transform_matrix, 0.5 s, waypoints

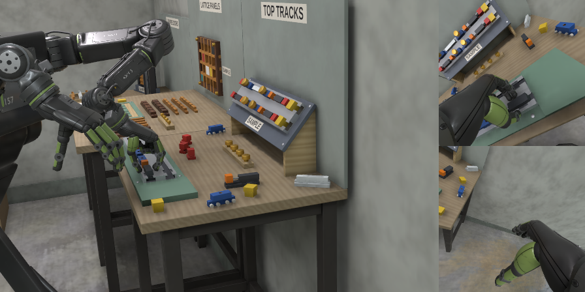R 501 -320 205, 0 1 -100, 96 29 0, 96, tips 15 -12 123, 21 106 124, 4 106 125, -13 107 122, -28 104 102. L 379 123 45, 2 1 -100, -79 -61 -2, 29, tips 15 -25 124, 24 -69 125, 7 -68 125, -10 -41 64, -21 -38 58. Base. Camera 1094 -1170 516, -35 89 -28, 94 35 -6
right matrix: -0.293 0.956 -0.001 0.501 0.956 0.293 0.007 -0.320 0.007 0.001 -1.000 0.205; gripper: 0.096; thumb: 0.015 -0.012 0.123; index: 0.021 0.106 0.124; middle: 0.004 0.106 0.125; ring: -0.013 0.107 0.122; little: -0.028 0.104 0.102
left matrix: 0.608 -0.794 0.020 0.379 -0.794 -0.608 0.014 0.123 0.002 -0.025 -1.000 0.045; gripper: 0.029; thumb: 0.015 -0.025 0.124; index: 0.024 -0.069 0.125; middle: 0.007 -0.068 0.125; ring: -0.010 -0.041 0.064; little: -0.021 -0.038 0.058
base: 0.000 0.000 0.000

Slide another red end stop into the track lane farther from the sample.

left matrix: 0.627 -0.779 0.018 0.378 -0.779 -0.627 0.015 0.138 0.000 -0.024 -1.000 0.064; gripper: 0.031; thumb: 0.015 -0.024 0.124; index: 0.023 -0.070 0.125; middle: 0.007 -0.070 0.125; ring: -0.010 -0.040 0.066; little: -0.021 -0.039 0.059
